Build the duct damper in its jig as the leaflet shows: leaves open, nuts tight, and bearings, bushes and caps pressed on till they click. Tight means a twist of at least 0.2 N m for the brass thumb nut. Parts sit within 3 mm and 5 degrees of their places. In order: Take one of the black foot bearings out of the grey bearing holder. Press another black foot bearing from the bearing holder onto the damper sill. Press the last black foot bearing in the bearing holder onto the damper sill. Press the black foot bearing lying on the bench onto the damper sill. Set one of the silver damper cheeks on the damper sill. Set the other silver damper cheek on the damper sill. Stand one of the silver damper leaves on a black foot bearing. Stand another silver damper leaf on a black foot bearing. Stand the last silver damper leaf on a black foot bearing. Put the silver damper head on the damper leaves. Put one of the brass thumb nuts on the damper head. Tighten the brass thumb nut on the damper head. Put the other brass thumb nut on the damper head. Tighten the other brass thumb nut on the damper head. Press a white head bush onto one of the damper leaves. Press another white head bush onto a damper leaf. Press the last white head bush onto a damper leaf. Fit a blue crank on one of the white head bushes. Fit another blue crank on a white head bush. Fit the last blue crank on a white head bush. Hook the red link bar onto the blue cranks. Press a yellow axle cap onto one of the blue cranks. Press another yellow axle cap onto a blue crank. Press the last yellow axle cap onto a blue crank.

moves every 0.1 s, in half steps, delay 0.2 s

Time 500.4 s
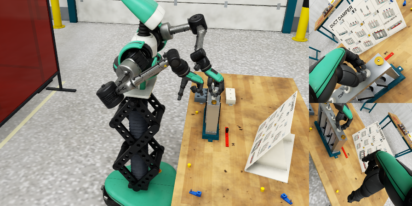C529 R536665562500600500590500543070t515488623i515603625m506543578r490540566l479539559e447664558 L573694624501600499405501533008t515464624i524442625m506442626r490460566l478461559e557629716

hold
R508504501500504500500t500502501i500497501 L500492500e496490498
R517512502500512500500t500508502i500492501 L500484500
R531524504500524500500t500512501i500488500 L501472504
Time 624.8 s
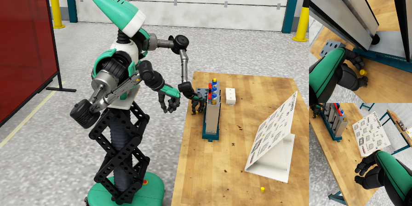C529 R510665531500600500591500542004t515537624i524557625m506556625r490541566l479539560e425670527 L559750671500600500425500434027t515474624i524433625m506432625r490460566l479461559e533665730

hold
Li500499500
hold
Lm500501500
Lt500495500i500504500m500505500
L499500498
Li500505500m500505500
L500500500t500496500i500505500m500505500
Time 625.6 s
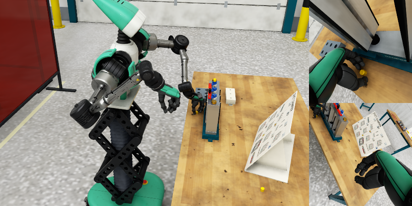C529 R510665531500600500591500542004t515537624i524557625m506556625r490541566l479539560e425670527 L560750671500600500425500434023t515472624i524434625m506435625r490460566l479461559e533665730

Lt500496500i500505500m500505500
Lt500496500i500505500m500505500
Lt500495500i500505500m500505500
Lt500500499i500505500m500501500
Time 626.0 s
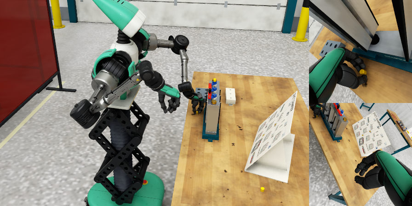C529 R510665531500600500591500542004t515537624i524557625m506556625r490541566l479539560e425670527 L559750671500600500425500434012t515468624i524440625m506441626r490460566l479461559e533665730

Lt500497499i499501500m500502499
Lt501492498i499502499m500504498r500500499
Lt501486496i499504498m499506497r500500497l500500498
Lt502485496i499505498m499507497l501500497
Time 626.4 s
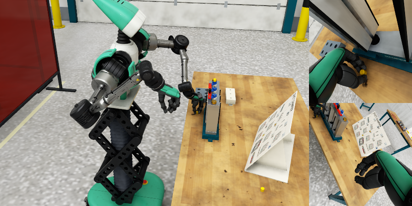C529 R510665531500600500591500542004t515537624i524557625m506556625r490541566l479539560e425670527 L560750671500600500425500434010t515468624i524443626m507443626r490460566l479461559e533665730

Lt501486496i499506498r500500497
Lr500500497l501499497
hold
Lr500500497l500500498
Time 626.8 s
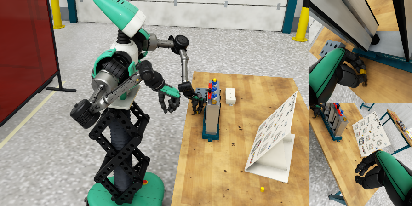C529 R510665531500600500591500542004t515537624i524557625m506556625r490541566l479539560e425670527 L560750671500600500425500434008t515466624i524443626m506443625r490460562l479461556e533665730

Li498507497l500500498
Lr500499497l500500498
hold
Ll500499499
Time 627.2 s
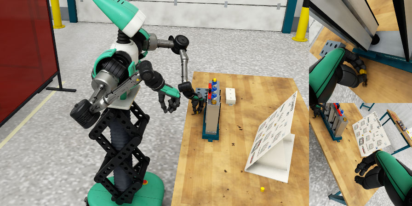C529 R510665531500600500591500542004t515537624i524557625m506556625r490541566l479539560e425670527 L560750671500600500425500434008t515466624i524443625m506443625r490460558l479460553e533665730

hold
Lr500499499l500499499
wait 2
L500492500r499499499l500499499
L500482500
L500464500
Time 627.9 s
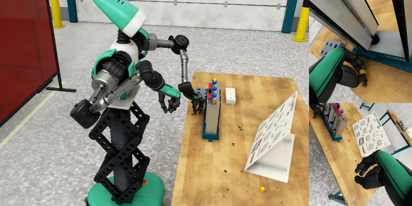C529 R510665531500600500591500542004t515537624i524557625m506556625r490541566l479539560e425670527 L560750671500600500425500434008t515466624i524443625m506443625r490458556l478459551e533665730

L500446500500502500500
L500426500
L501408502500504500500e496454521
L501394502500504500500e494442522
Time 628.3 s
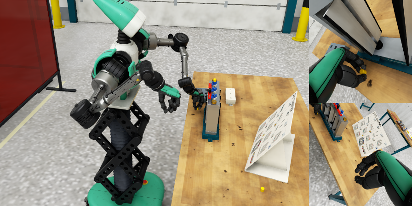C529 R510665531500600500591500542004t515537624i524557625m506556625r490541566l479539560e425670527 L559739671500600500424500435008t515466624i524443625m506443625r490457556l478458550e532660733

L500384500501506502500
L502380499501506502500
L502380499500506500500
L500380500500506500500e488448514
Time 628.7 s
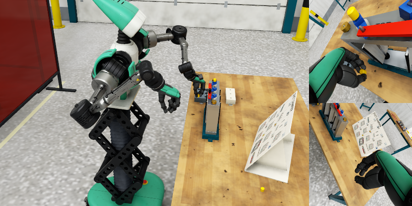C529 R510665531500600500591500542004t515537624i524557625m506556625r490541566l479539560e425670527 L560715671500600500421500438008t515466624i524443625m506443625r490457556l478458550e530649738

L500380500501506502500e483426508
L502380499501506502500e478412504
L502382499501506502500e471412502
L502376499500506500500e464410502
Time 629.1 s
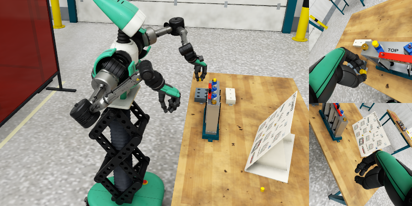C529 R510665531500600500591500542004t515537624i524557625m506556625r490541566l479539560e425670527 L559689671500600500419500442008t515466624i524443625m506443625r490457556l478458550e526635740

L500380500500508500500e460420500
L501380502500508500500e458426497
L503380500500506500500e461436494
L503382498500506500500e460438487
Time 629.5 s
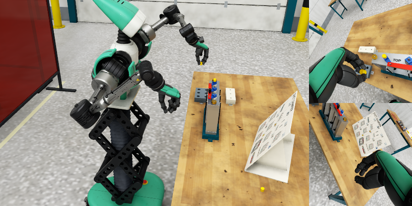C529 R510665531500600500591500542004t515537624i524557625m506556625r490541566l479539560e425670527 L560663671500600500416500446008t515466624i524443625m506443625r490457556l478458550e518617741

L504390492500506500500e470448480
L513406478500506500500e488462467
L526426458500506500500e504472449
L539456436500506500500e517478430
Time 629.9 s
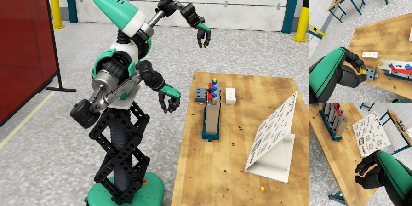C529 R510665531500600500591500542004t515537624i524557625m506556625r490541566l479539560e425669527 L561640669500600500413500450008t515466624i524443625m506443625r490457556l478458550e512606736

L551478419500506500500
L553502415500506500500
L549524418499508498500
L537550437499508498500
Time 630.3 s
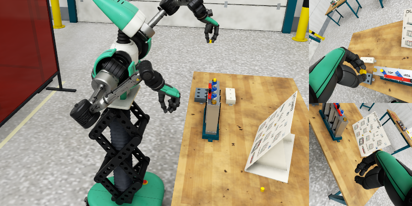C529 R510665531500600500591500542004t515537624i524557625m506556625r490541566l479539560e425670527 L570634654499600500411499454008t515466624i524443625m506443625r490457556l478458550e517603720

L527572460500506497500e522520473
L516596481499506498500e520524497
L505612494499506498500
L500620500499506498500
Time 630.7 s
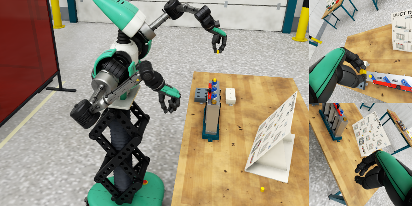C529 R510665531500600500591500542004t515537624i524557625m506556625r490541566l479539560e425670527 L577651643499600500409500459008t515466624i524443625m506443625r490457556l478458550e522607712

L498616501499506498500
L498600501500506500500
L498582501500504500500
L498556501
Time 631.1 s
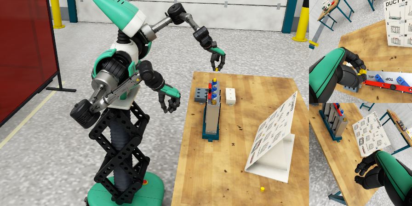C529 R510665531500600500591500542004t515537624i524557625m506556625r490541566l479539560e425670527 L577672643500600501407500463008t515466624i524443625m506443625r490457556l478458550e528615715

L498534501498502501500
L500514500
hold
hold
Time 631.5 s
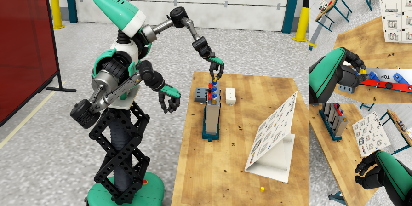C529 R510665531500600500591500542004t515537624i524557625m506556625r490541566l479539560e425670527 L577681643500600500407500464008t515466624i524443625m506443625r490457556l478458550e529619716

hold
Le487474490
Le474450482
Le466442475
Le464444472
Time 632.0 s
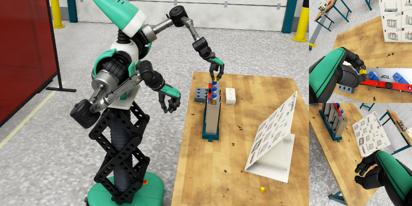C529 R510665531500600500591500542004t515537624i524557625m506556625r490541566l479539560e425670527 L577681643499600500407499464008t515466624i524443625m506443625r490457556l478458550e527614714

Le462448469
Le464456469
L501498502
hold
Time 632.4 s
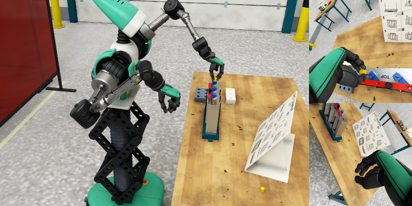C529 R510665531500600500591500542004t515537624i524557625m506556625r490541566l479539560e425670527 L576681643499600500407499464008t515466624i524443625m506443626r490457556l478458550e519603707

hold
hold
L500506500500500497500
L500512500e510510503
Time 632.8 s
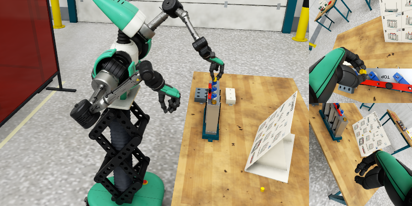C529 R510665531500600500591500542004t515537624i524557625m506556625r490541566l479539560e425670527 L577681643499600500407499464008t515466624i524443625m506443626r490457556l478458550e519602707

L500518500e514516505
L500522500e516518505
L498524501e515518504
L498518501e514516505
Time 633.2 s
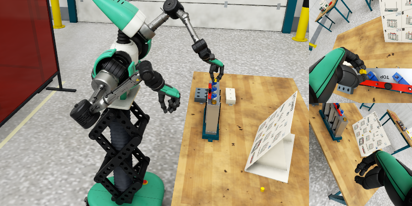C529 R510665531500600500591500542004t515537624i524557625m506556625r490541566l479539560e425670527 L577684643500600500407501464008t515466624i524443625m506443626r490457556l478458550e521605708

L500510500
L500502500
L500500500
hold
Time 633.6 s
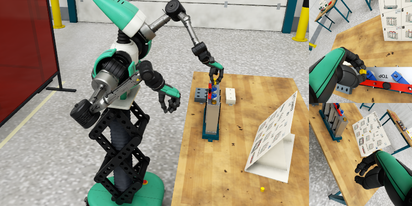C529 R510665531500600500591500542004t515537624i524557625m506556625r490541566l479539560e425670527 L577687643501600500407501464008t515466624i524443625m506443626r490457556l478458550e523607708

L501500502500498500500
L500502500t500487496i499506498
L499504498
L499506498
L499506498
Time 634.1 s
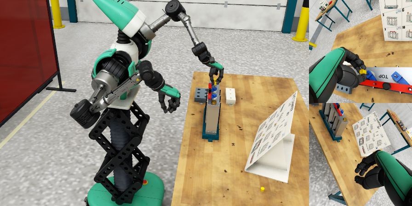C529 R510665531500600500591500542004t515537624i524557625m506556625r490541566l479539560e425670527 L577687643500600500407501464008t514466624i524443625m506443626r490457556l478458550e523608708

L500506500
L500506503
L500506503t503488496m500508496
L500506503499500498500
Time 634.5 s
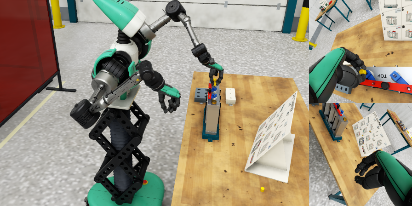C529 R510665531500600500591500542004t515537624i524557625m506556625r490541566l479539560e425670527 L577689643501600500407501464007t513465624i524444625m506443626r490457556l478458550e523608708

L501506502
L501506502
L500508500
L500508500
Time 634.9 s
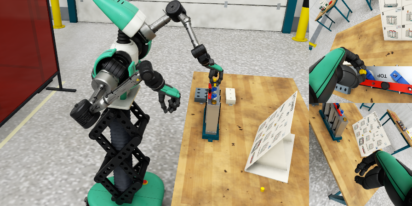C529 R510665531500600500591500542004t515537624i524557625m506556625r490541566l479539560e425670527 L577690644501600500407501464007t514466624i524444625m506443625r490457556l478458550e524608708

L500506500
hold
hold
L500502500t502490497i499503499m500505498
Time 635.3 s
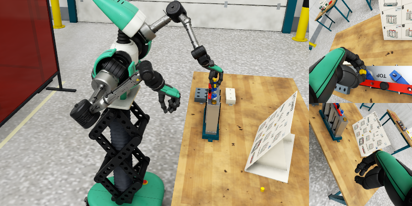C529 R510665531500600500591500542004t515537624i524557625m506556625r490541566l479539560e425670527 L577691643501600500407501463007t514466624i524444625m506443625r490457556l478458550e524609707

Lt501497499i500501499m500502499
Lt500501500i500499500m500499500
Lt500501500i500499500m500499500
Lt500501500i500498500m500498500
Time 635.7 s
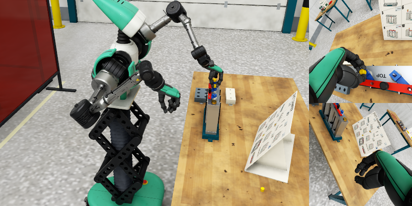C529 R510665531500600500591500542004t515537624i524557625m506556625r490541566l479539560e425670527 L577691643501600500407501463009t514467624i524444625m507443625r490457556l478458550e524609707

Lt500502500i500497500m500498500
Lt500503500i500496500m500497500
Lm500497500
Lt501500500i500498500m500497500r500503503l500501501
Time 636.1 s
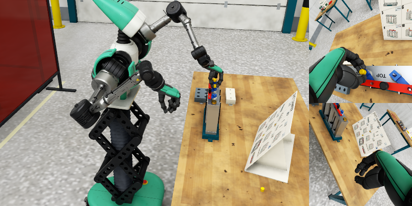C529 R510665531500600500591500542004t515537624i524557625m506556625r490541566l479539560e425670527 L577692643501600500407501464015t513470624i524440625m507440625r490457556l478458550e524609707

Li500498501r500502506l501502505
Lt501499500r500501505l501503505
Lr500500503l501501505
L500498500r500500502l500500504
